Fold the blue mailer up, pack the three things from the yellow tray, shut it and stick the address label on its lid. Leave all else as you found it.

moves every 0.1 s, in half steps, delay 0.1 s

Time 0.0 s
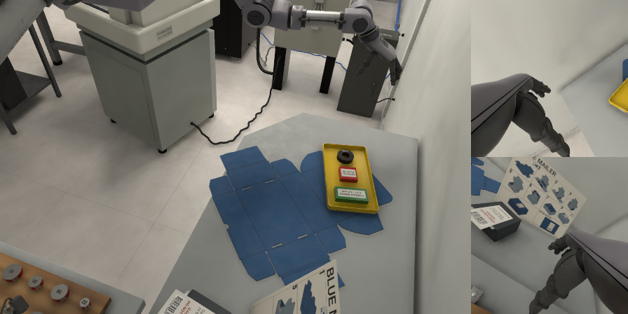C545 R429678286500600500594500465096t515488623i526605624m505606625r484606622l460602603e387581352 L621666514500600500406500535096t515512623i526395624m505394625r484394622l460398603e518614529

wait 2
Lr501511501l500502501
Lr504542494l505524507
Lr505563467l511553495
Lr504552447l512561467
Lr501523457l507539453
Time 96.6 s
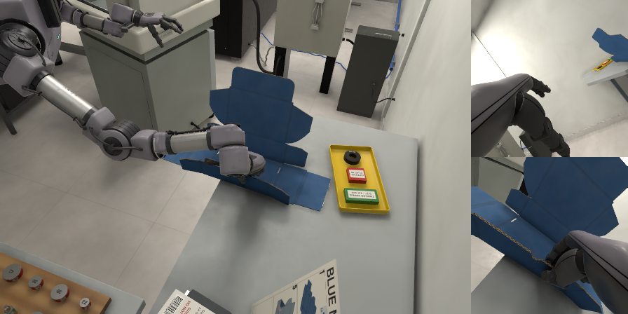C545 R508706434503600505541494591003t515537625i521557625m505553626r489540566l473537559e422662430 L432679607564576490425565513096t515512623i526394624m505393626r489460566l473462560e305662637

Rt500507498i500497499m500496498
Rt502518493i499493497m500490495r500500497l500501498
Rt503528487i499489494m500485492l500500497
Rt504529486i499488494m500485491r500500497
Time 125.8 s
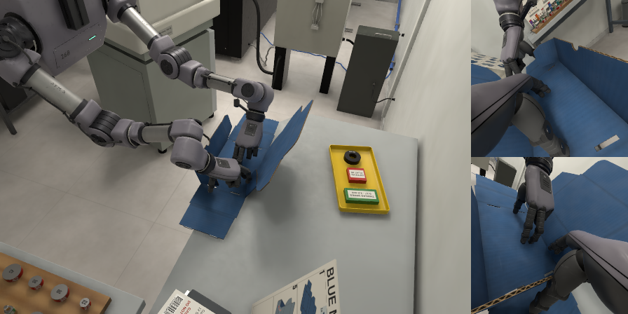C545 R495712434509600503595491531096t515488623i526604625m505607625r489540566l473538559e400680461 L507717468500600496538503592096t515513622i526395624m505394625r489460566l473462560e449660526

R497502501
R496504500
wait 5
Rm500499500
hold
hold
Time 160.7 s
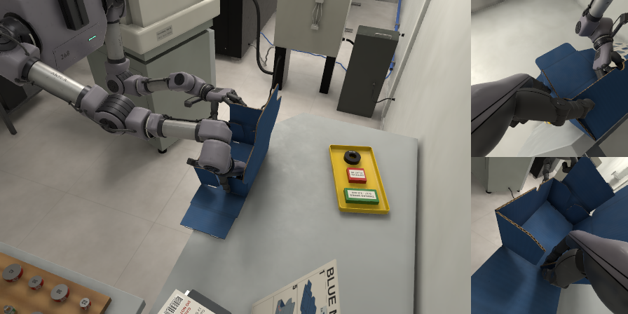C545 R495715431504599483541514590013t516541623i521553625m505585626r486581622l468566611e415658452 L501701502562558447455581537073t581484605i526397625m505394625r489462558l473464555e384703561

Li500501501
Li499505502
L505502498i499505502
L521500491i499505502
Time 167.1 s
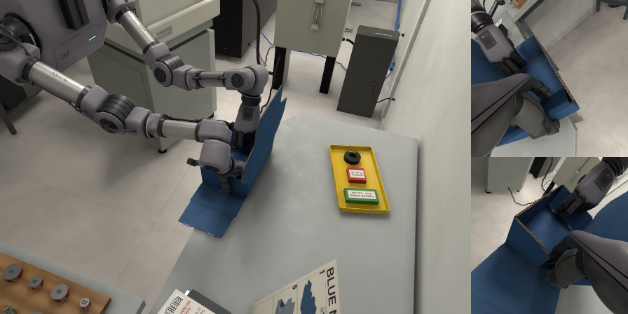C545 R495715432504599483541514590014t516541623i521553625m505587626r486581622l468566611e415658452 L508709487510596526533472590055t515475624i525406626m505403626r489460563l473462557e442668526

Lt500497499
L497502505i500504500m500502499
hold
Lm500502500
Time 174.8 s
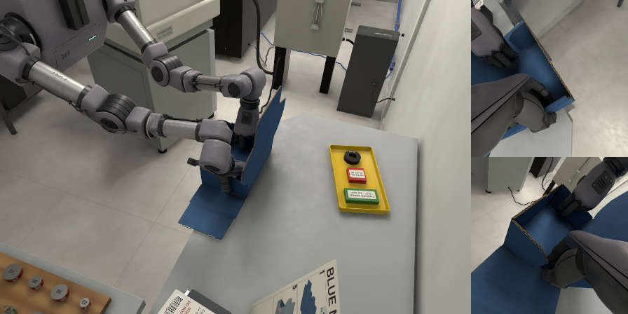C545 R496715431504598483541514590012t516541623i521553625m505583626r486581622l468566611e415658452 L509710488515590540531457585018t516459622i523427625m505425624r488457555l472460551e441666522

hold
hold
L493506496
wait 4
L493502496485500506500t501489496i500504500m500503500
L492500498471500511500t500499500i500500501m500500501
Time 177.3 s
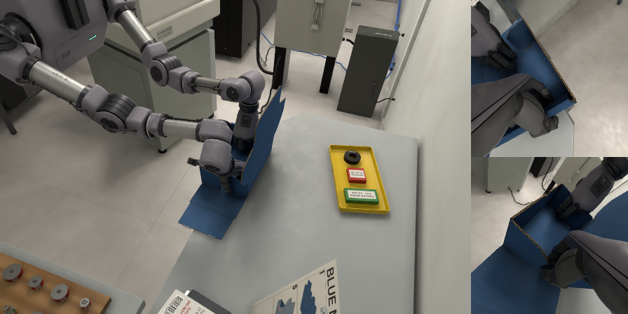C545 R496715432504598483541514590012t516540623i521553625m505582626r486581622l468566611e415658452 L508711487516589542531455584031t516470623i523424625m505422624r488458557l472461552e440665520

Lt501481495i500504499m500507498r500499499l500500499
L492504498t503469490i499509499m500512497r500500497
Lt503469489i499510498m500511497r500500497
Lt502476492i499511498m500511497r500500497l500500498
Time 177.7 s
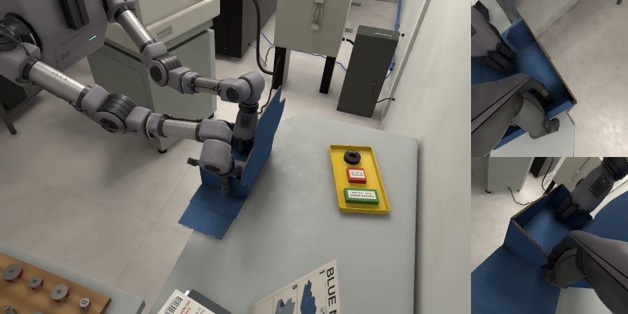C545 R496715432504598483541514590012t516540623i521553625m505582626r486581622l468566611e415658452 L508711487516589542531455584030t516470623i523426625m505424624r489459563l473462557e440665520

Lt501481494i499510498l500500498
L490504492r500500497l500500498
Lt502480493i500506499m500506499r500499497l500500498
Ll500499498
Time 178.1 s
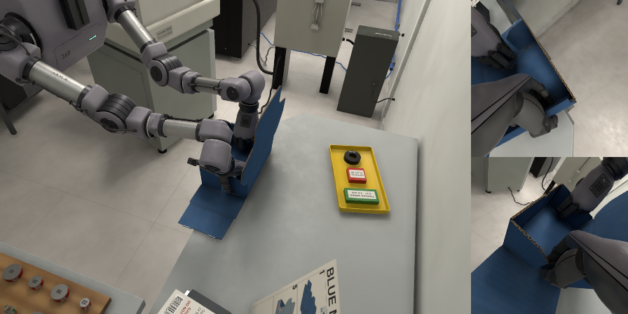C545 R496715432504598483541514590012t516540623i521553625m505582626r486581622l468566611e415658452 L508711487516589542531455584022t516466622i522431624m505429623r489459560l473462555e440665521

Lr500499498l500499498
Lr500499498l500499498
L490506492
Lr500499499l500499499
Lr500499499l500499499
hold
Li500506498
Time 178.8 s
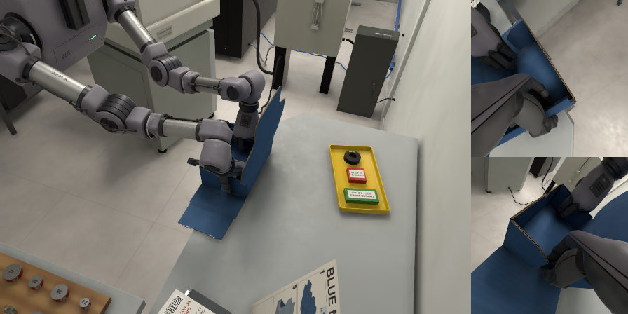C545 R496715432504598483541514590012t516540623i521553625m505582626r486581622l468566611e415658452 L508711487516590542531455584021t516466622i522431624m505429624r488457556l472460551e440665521

L491504495
L493502496503500499500t501481493
L494500499502500501500
L494500499
L496500500502500501500
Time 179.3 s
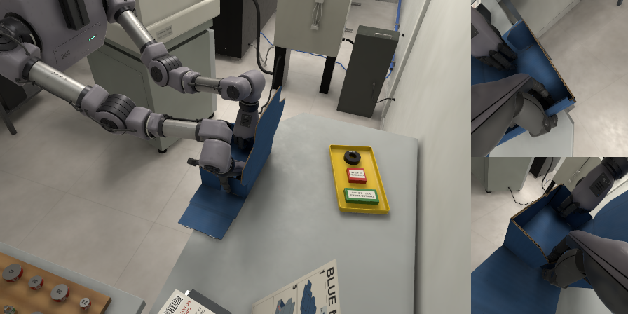C545 R496715432504598483541514590012t516541623i521553625m505583626r486581622l468566611e415658452 L508711487516590541531456584020t516465621i522431624m505428624r488457556l472460551e440665521

L495498502t502479492i499511498m500511497
L495498502500500500500
L496498503t502479492i499512497
Lt502479492m500508498
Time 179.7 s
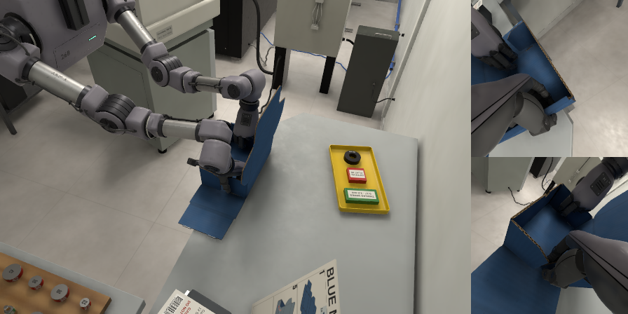C545 R496715431504598483541514590012t516541623i521553625m505583626r486581622l468566611e415658452 L508711488515590540531457585015t516462621i522434624m505431624r488457555l472460551e441666522

Lt502478491
Li500507498
hold
Li500506499m500504499
hold
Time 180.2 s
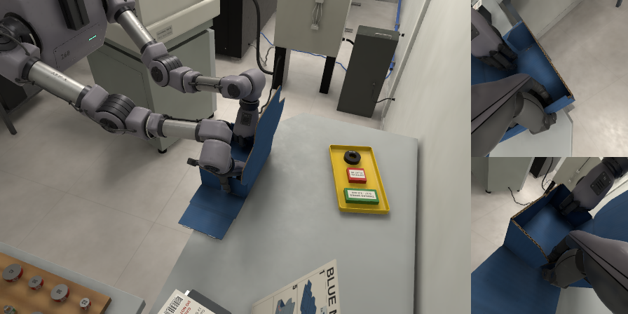C545 R496715431504598483541514590012t516541623i521553625m505583626r486581622l468566611e415658452 L508710488516590540532457584009t516461622i522438623m505436623r488456556l472460551e441666522

Lt502478490
hold
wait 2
Lm500505498
hold
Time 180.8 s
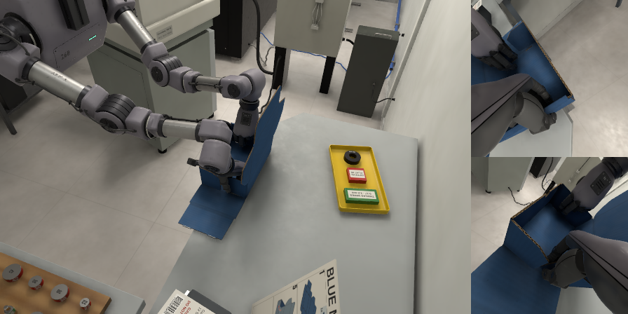C545 R496715431504598483541514590012t516541623i521553625m505583626r486581622l468566611e415658452 L508710488516590540532457584008t515461622i522438623m505437623r488456556l472460551e441666522

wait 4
L497498501489498503500
L498496504477498508500
L500494504475498509500i500504499
L499496506474498511500t503476489i500502499m500501499
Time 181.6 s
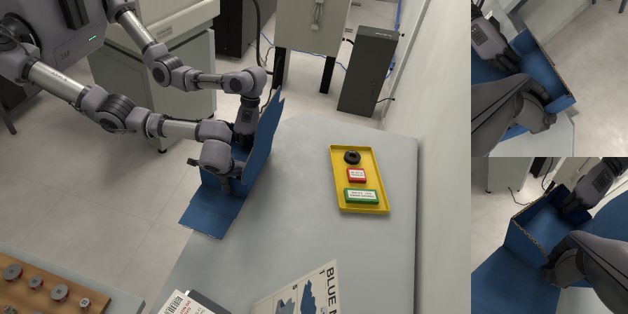C545 R495715431504598483541514590013t516541623i521553625m505583626r486581622l468566611e415658452 L508710488513594531533467588007t515461622i522440623m505439622r488456556l472460551e441667524

L501496507474498511500
L501498507476496510500t503474488m500501500
L500502509476496510500t503474487i501500500m500501500
L500504509475498512500t503477489i500502499
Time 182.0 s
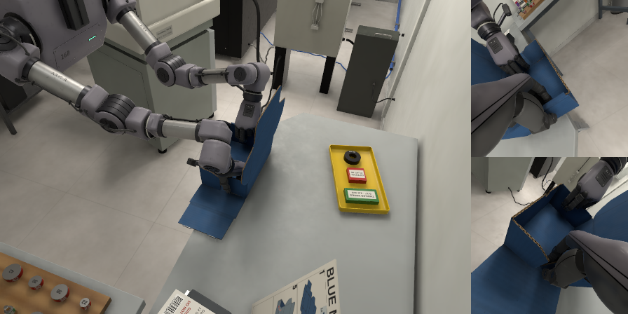C545 R495715431504598483541514590013t516541623i521553625m505584626r486581622l468566611e415658452 L508709488507599514535484592007t515463623i522441622m505440621r488456556l472460551e443671530

L500510509477496513500
L500516509481496510500t503475489
L499518511488496509500i500501500
hold
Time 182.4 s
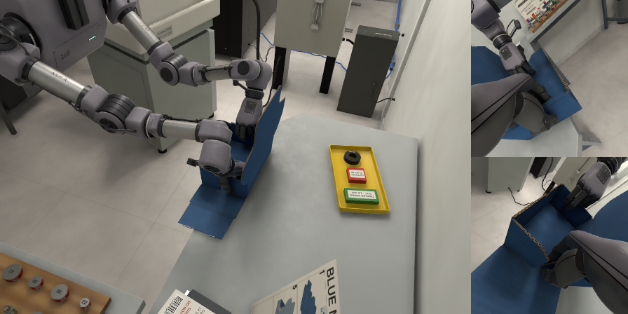C545 R495715431504598483541514590013t516541623i521553625m505584626r486581622l468566611e415658452 L508709487503600500536498593009t516466624i521443621m505441621r488456557l472460551e445673536

hold
R497502505500500500500 L497502505500500500500
hold
Rm500513500 Lt503471488i500505499m500505499
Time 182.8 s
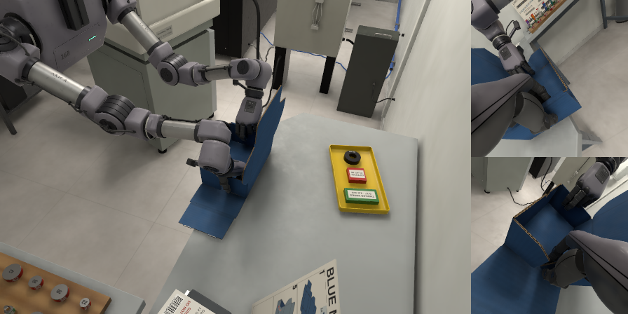C545 R495715432505599484542513590014t516541623i521553625m505587627r486581622l468566611e415659451 L508708488505600501538497593007t516464623i521443622m505441621r488456556l472460551e445673536

Rm500513500
Li500506499
Rm500513499
R497506505m500513499
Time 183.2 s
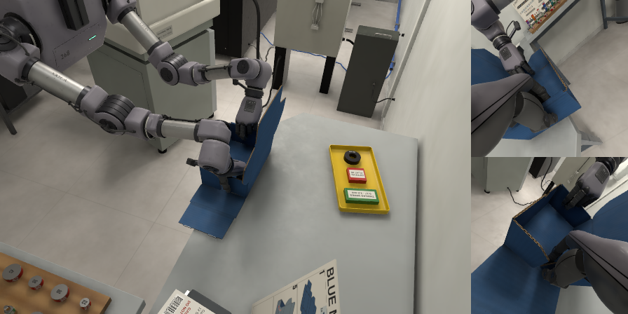C545 R495715431505599484542513590016t516541623i521553625m505591627r486581622l468566611e415659451 L508708488504600501537498593005t516463624i521444623m505443621r488456556l472460551e445673536

R496514507497498505500m500513499 L499512497499496506500
R492524510498498508500 L501524498498492512500
R490528510498498508500m500513499 L502526501498492512500t503471487i500504498
R488528509m500513499 L499528502
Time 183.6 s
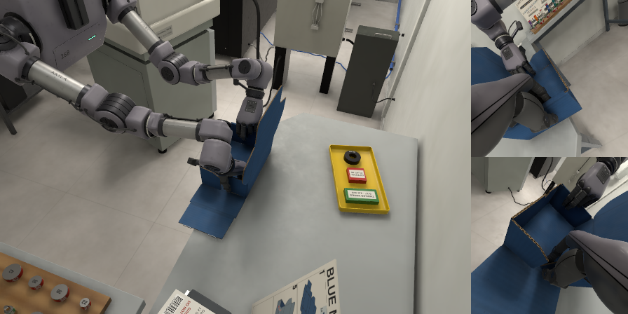C545 R496715432504598483541514590018t516541623i521553625m505595625r486581622l468566611e416657452 L508708488502600500536499593005t516465624i521445622m505444621r488456555l472460551e445673536

hold
Rm500513499
hold
Rm500512499
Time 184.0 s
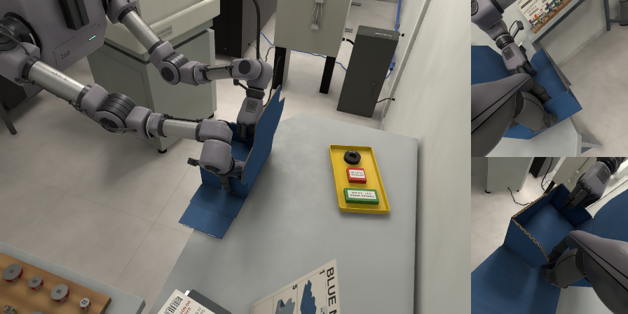C545 R496715432504599483542514590018t517541623i521553625m505595624r486581622l468566611e416657452 L509709488502600500535499594005t516465625i521445622m505444621r488456555l472460551e445673537

hold
Li500502499m500501499
Lt502476490i500499500m500499500
L497528501t501480493i500498501m500497502
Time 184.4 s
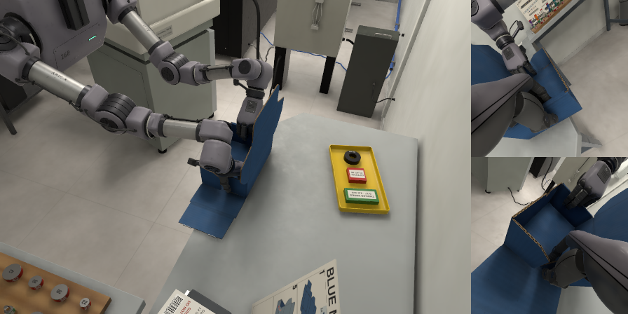C545 R496716432503599483542514590019t517541623i521553625m505595622r486581622l468566611e416658452 L509709488502600500535499594005t516465624i521445622m505444621r488456556l472460551e445673536

Lt501483494i500497501m500496502
Lt501485495i500496502m500496502
Lt500486496m500497501
Lt500487496i500497501m500497501
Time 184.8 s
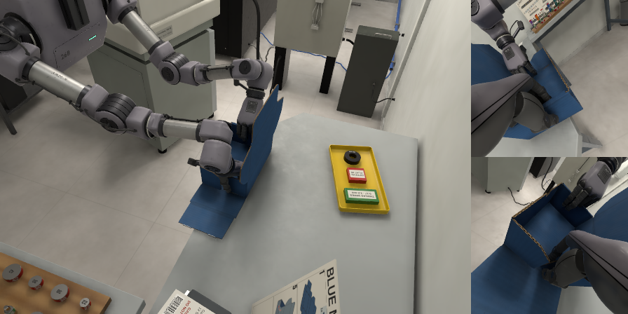C545 R496716432503599483541514590019t517541623i521553625m505595622r486581622l468566611e416658452 L509709487502600500535500594011t517466625i522441624m505440623r488456555l472460551e445673536

hold
Lt500487496
Li500499500
R496502503500500500500 L496502503500500500500
hold
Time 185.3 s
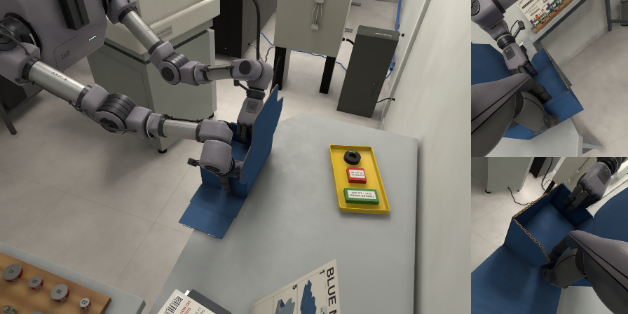C545 R496716432503599483541514590019t517541623i521553625m505596622r486581622l468566611e416658452 L509709487501600499534500594014t516467625i522439624m505437624r488457554l472460551e446673536

Rm500502502
Rm500498503 Lt500489497
Rm500496503
Rm500497503
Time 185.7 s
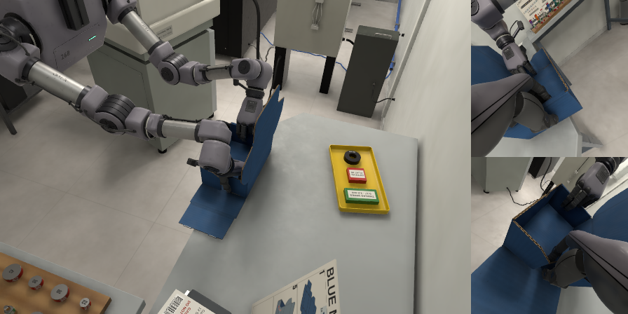C545 R496715432505599484542513590022t516541623i521553625m505602624r486581622l468566611e415658452 L509709488503600499535500594012t516465625i522439624m505437624r488456555l472460551e445673536

Rm500499502
Rm500501502 Lm500499500
R493512501497500505500 L497510501t500490497
R489520503495498509500 L499520502502498505500
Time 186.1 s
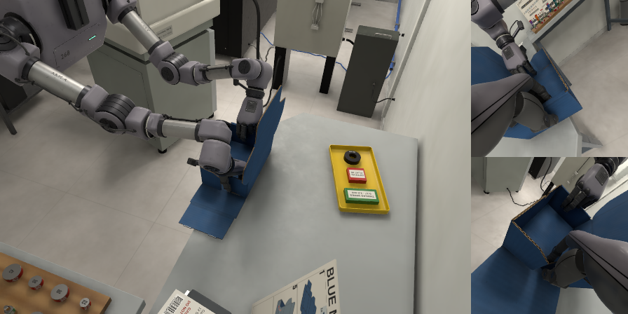C545 R496715432505599484542512590021t516540623i521553625m505600626r486581622l468566611e415658451 L509709488502600499535500594012t516465625i522439624m505437624r488456555l472460551e445673536

R487526507492498510500m500508500 L498528504502498508500
R485528506m500510499 L497528505501498507500
R485528506496498507500m500512498
Rm500513498
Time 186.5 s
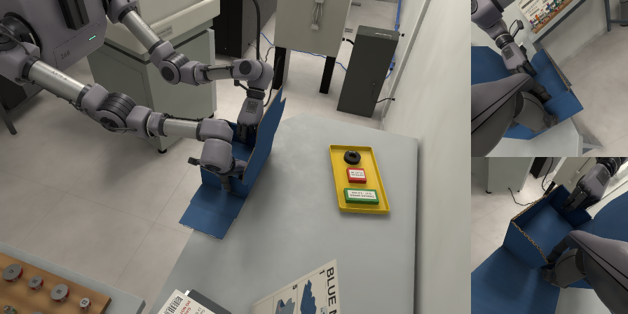C545 R496715432504599483541514590022t516540623i521553625m505602625r486581622l468566611e416657452 L509709487502600499535500594014t517467625i522439624m505436624r488457554l472460551e445673536

Rm500511498
Rm500509499
hold
R487524511
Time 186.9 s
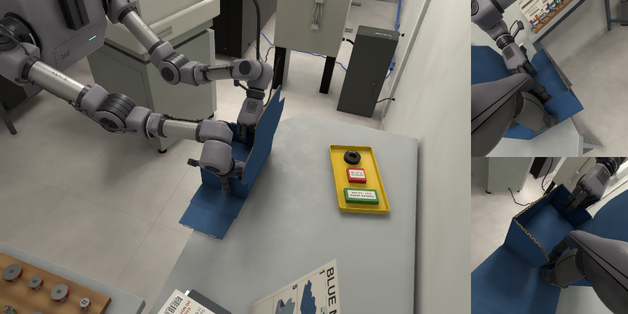C545 R496715431504599484541514590023t516541623i521553625m505604623r486581622l468566611e416657451 L509709487502600499535500594015t516467625i522439624m505436624r488457554l472460551e445673537

Lt499489497
Lt499494498i500498501r500501504l500501503
L495528509500498509500t499501499i500497501m500499501r500503509l500501505
L497530510497498510500t499504499i500497501r500502508l500500506
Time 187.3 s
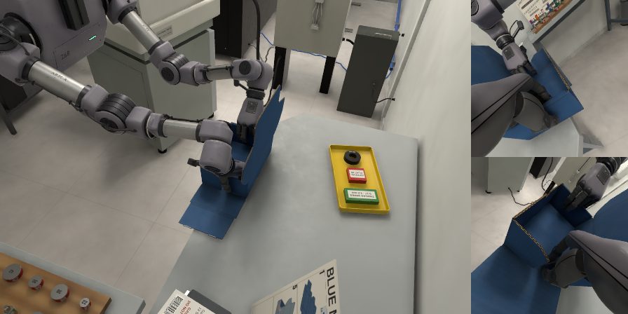C545 R496715431504599483541514590023t516541623i521553625m505604623r486581622l468566611e416657452 L509709487502600499535500594015t516467625i522438624m505436624r488457554l472460551e445673537

Lm500499501r500502512l500501505
L495530513500498509500t499502499r500501513l500501504
Lt499501500r500501513
L492532514t499500500r500500513l500501501
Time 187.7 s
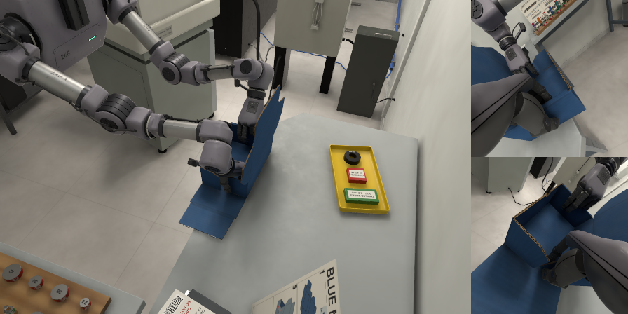C545 R496715431503599483541514590023t517541623i521553625m505604622r486581622l468566611e416658452 L510709486502600495535504594021t516471624i522435625m505435625r488459558l473462558e446673538

Lr500500512
Lr500500513
Lr500501512
L491534513506500510500t500503500i500496500m500497500r500500512
L495530509507502508500t500506500i501493500m500493500r500499512
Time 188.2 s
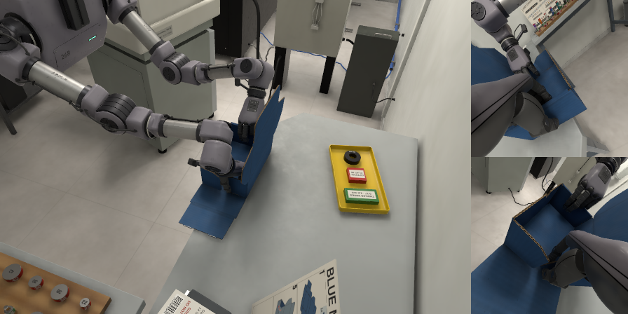C545 R496715431503599483541514590023t517541623i521553625m505603622r486581622l468566611e416658452 L510708486502600494534505594021t515472624i522435625m505435625r489461562l473463559e446673538

L501524507509504509500t500510500i501490500m500490500r500499512
L504518505509506509500t500511500i501489500m500489500r500498512
L506508506508506507500t500512500i501489500m500489500r500497512
L502490505509504505500t500511500i501489500m500489500
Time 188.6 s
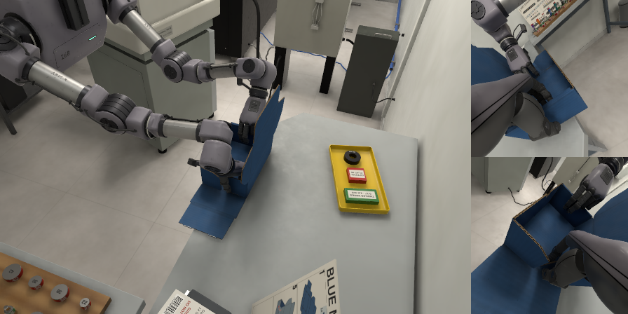C545 R496715432504599483541514590023t517541623i521553625m505603622r486581622l468566611e416658452 L511707486501600497537503593040t515480624i523425625m505425625r489462566l473463559e448670537

L500468504509504505500t500512500i501489500m500489500
L498446504507504504500t500511500i501489500m500489500r500500502
L498442504504502500500t500512500i501489500m500489500r500501496
L495468504t501511500i501490500m500489500r500501494
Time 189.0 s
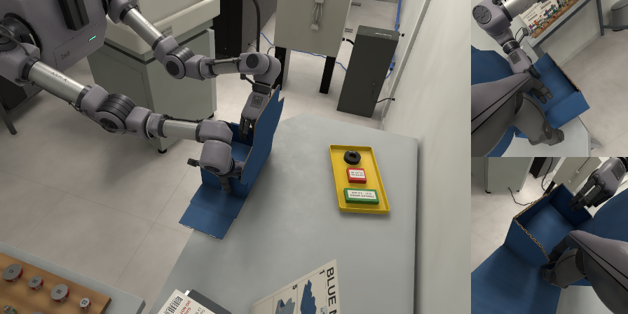C545 R496715431504599483541514590023t517541623i521553625m505604622r486581622l468566611e416658452 L512700486500600501540499592068t514495624i524411626m505412625r489459576l473463559e451665534

L495494504t501511499i501493500m500489500r500501494
Lt501510499i501493500m500489500r500500494
Lt500507499r500500496
Li501495499
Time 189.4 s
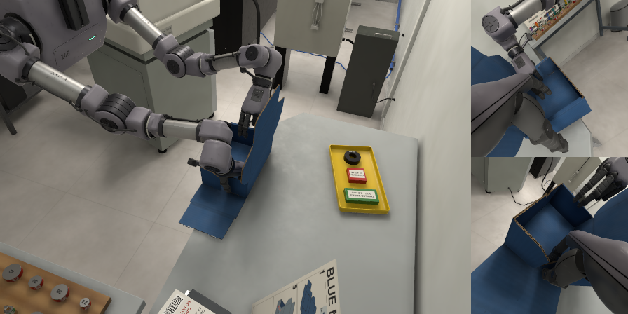C545 R496715431504599483541514590023t517541623i521553625m505604622r486581622l468566611e416658452 L512696486500600502540498591092t515507624i525401626m505399625r489460570l473463559e452663534

hold
L497504505
L497506505
hold
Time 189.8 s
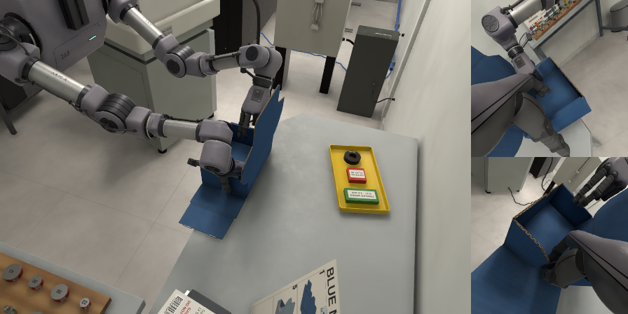C545 R496715431504599483541514590023t517541623i521553625m505604622r486581622l468566611e416657452 L512696486500600502540498591096t515512623i526395625m505394625r489460566l473463559e452663534

hold
L495502504
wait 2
Lr500502509l500501503
Lr500493535l501502521
Lr498467552l497481544
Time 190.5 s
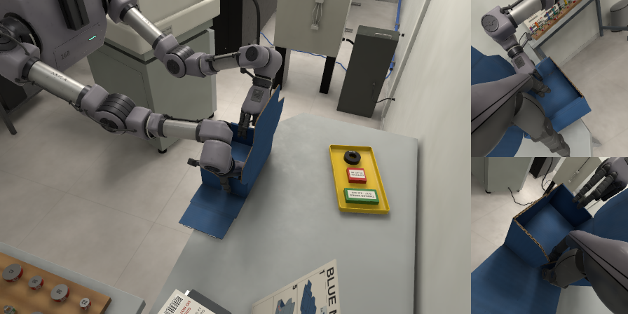C545 R496715431504599483541514590023t517541623i521553625m505604622r486581622l468566611e416657452 L512696486500600502540498591096t515512623i526395624m505394625r489462572l473463561e452664534

Lr496441544l489446543
Lr496446521l488440524
hold
Lr499486499l496484495
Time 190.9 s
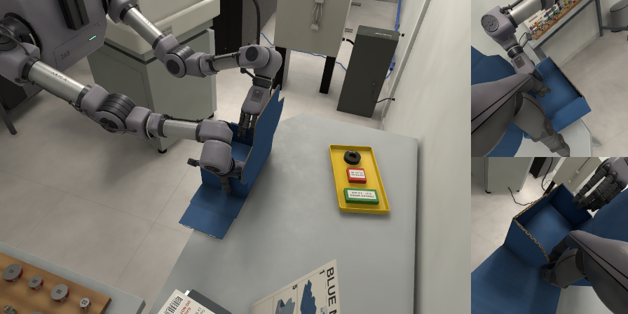C545 R496715431504599483541514590023t517541623i521553625m505604622r486581622l468566611e416657452 L512696486500600502540498591096t515512623i526395624m505394625r485405623l463411609e452664534

L497506505r499491499l498491496
L497530505
L495562504
L494578506
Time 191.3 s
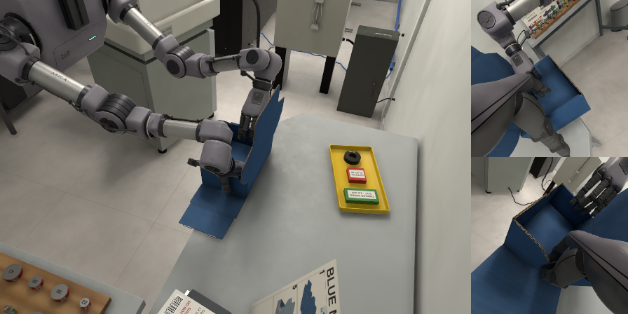C545 R496715431504599483541514590023t517541623i521553625m505604622r486581622l468566611e416658452 L512700486500600502540498591096t515512623i526395624m505394625r484394622l460399603e452664534

L497580505
L497568505
L497550505
L497538505
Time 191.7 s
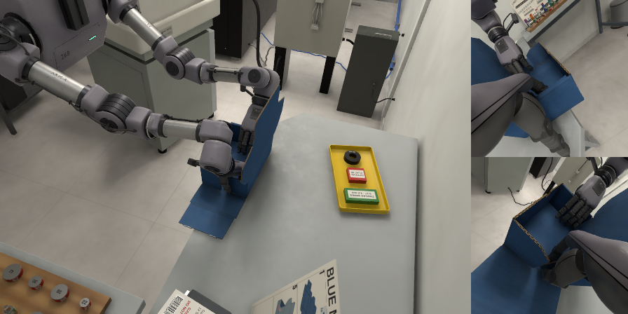C545 R496715431504599483541514590023t517541623i521553625m505604622r486581622l468566611e416658452 L512716486500600502540498591096t515512623i526395624m505394625r484394622l460398603e451666535

L494536506
R488522509 L493536508
R486518508 Lm500501503
L490530506m500502504
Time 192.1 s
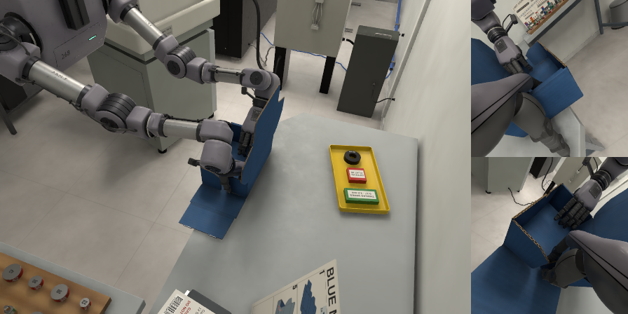C545 R496715432503599483541514590022t517541623i521553625m505603622r486581622l468566611e416657452 L513717486500600498542502591096t515512623i526394624m505392622r484394622l460398603e451666536

Lm500503504
R488518509496498507500 Lm500503504
Lm500503504
Rt502519492i499485493m500500502 Lm500503505
Rt501508497i499493498m500500501 Lm500504505
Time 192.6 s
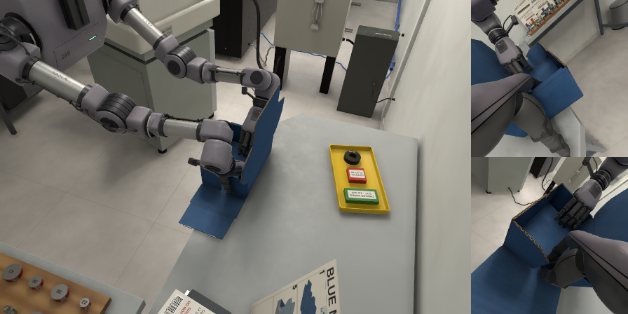C545 R496715432503599483541514590023t517541623i521553625m505603622r486581622l468566611e416657452 L513717486499600497542503591096t515512623i526394624m505392624r484394622l460398603e451666536

Rt500499500i500501500m500501500
Rr500501500l500501500 L489532503514496499500
R485516503m500505500r500502500
Rt500500499i500501500l500502500 Lm500506503
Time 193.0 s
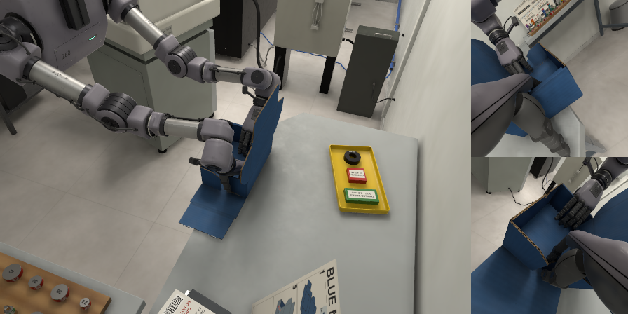C545 R496715433503599483541514590024t517538623i521555626m505600622r486581622l468566611e416657452 L513717487499600496542504591096t515512623i526394624m505391625r484394622l460398603e452666537

Rt500498500i500502500m500507501r500503500l499503500 Lm500506503
Rt500491500i501508500m500510501r499506500l499505499 Lm500507503
Rt499482501i501514500m500508502r499508500
Rt499477501i501514500m500507503r499510499l498510499
Rt499479501i502520500r499510499l497514499
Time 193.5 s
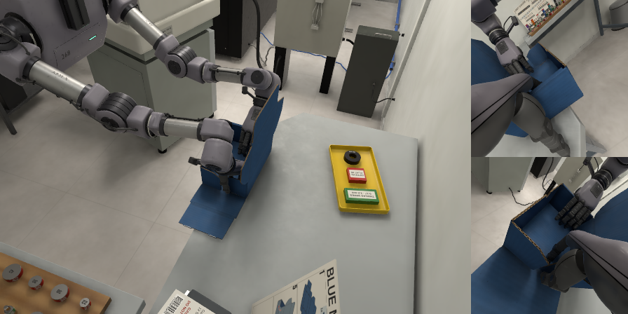C545 R496715432502598483541515590037t516530623i522562626m505602622r486588622l467571610e416657452 L513717486499600496542504591096t515512623i526394624m505393625r484394622l460398603e452666536

Rt499482501i502521500m500508503r499511500l497514500 Lm500506503
Rt500486500i502520500m500510502r499511500l498511499 Lm500507503
Rt500487500i502519499m500512502r499507500l498508498
Rt500488499i502519498m500513500r500505500l498511496
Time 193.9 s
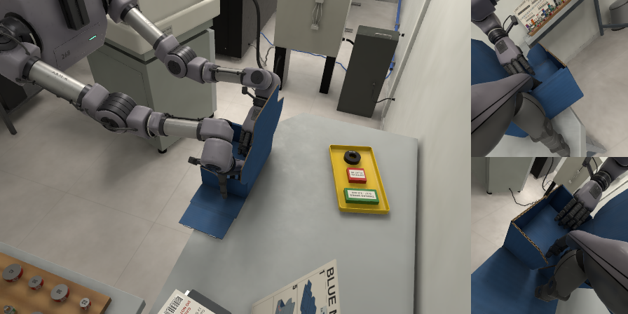C545 R496715432503599483541514590073t515506625i524586626m505602625r484601622l464587610e416657452 L513717486499600496542504591096t515512623i526394624m505393625r484394622l460398603e452666536

Rt500488499i502518497m500513500l499507497 Lm500506504
Rt500489499i501507500m500514499l498511495
Rt500493499l497512494
Ri500498501m500514498l497512494
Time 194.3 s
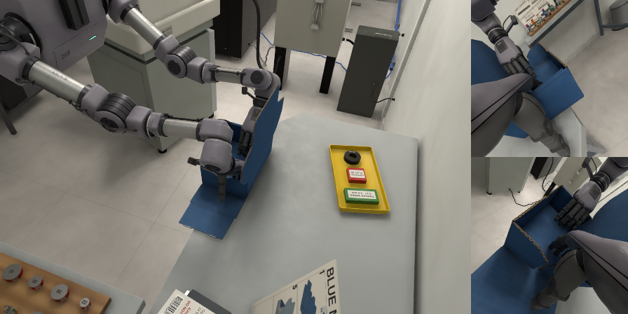C545 R496714432503599484540514590096t515491624i526607623m505604627r484606622l462594607e416657451 L513717486499600496542504591096t515512623i526394624m505394625r484394622l460398603e452666536

Rm500514498l498509495
Rm500514497l498508495
Rm500514497
Rm500514497 Lm500504503
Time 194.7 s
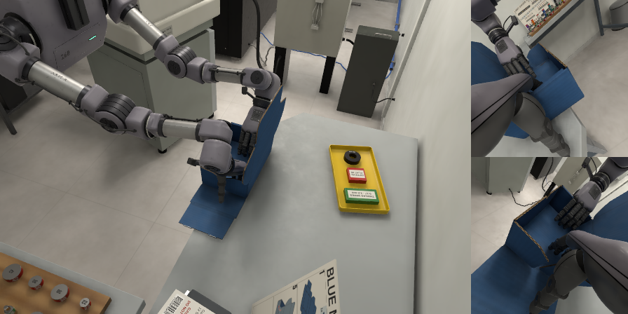C545 R495714431503599484541514590096t515488623i526605624m505605626r484606622l460602603e416657451 L513717486499600496542504591096t515512623i526394624m505395625r484394622l460398603e452666536

Rm500514497
hold
R491522513
R491518513 Lm500503503
R491492513501500503500l499503498
